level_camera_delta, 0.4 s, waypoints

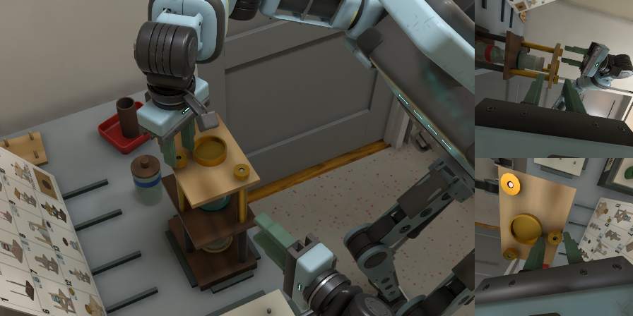R -101 754 673, 0 100 0, -60 0 -80, 33. L 32 794 544, -64 0 77, 1 -100 1, 36. Camera 1066, -1 75 66, 100 1 0

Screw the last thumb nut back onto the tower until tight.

R500510500500390500500 L500500500500500500500
